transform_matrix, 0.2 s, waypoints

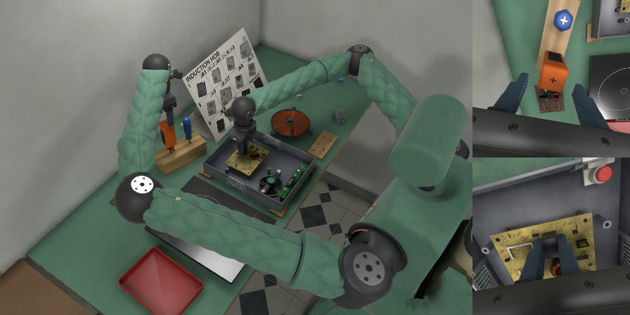R 703 -94 63, 0 -1 -100, 11 -99 1, 19. L 898 99 252, 0 0 -100, -98 21 0, 64. Base. Camera 1 787 1289, 42 -51 -75, -76 -64 0
right matrix: 0.994 0.108 -0.001 0.703 0.108 -0.994 -0.008 -0.094 -0.002 0.007 -1.000 0.063; gripper: 0.019
left matrix: -0.206 -0.978 -0.005 0.898 -0.978 0.206 -0.001 0.099 0.002 0.005 -1.000 0.252; gripper: 0.064
base: 0.000 0.000 0.000

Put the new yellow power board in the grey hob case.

right matrix: 0.994 0.109 -0.002 0.702 0.108 -0.994 -0.007 -0.095 -0.002 0.007 -1.000 0.058; gripper: 0.000
left matrix: -0.206 -0.978 -0.005 0.898 -0.978 0.206 0.000 0.099 0.001 0.005 -1.000 0.252
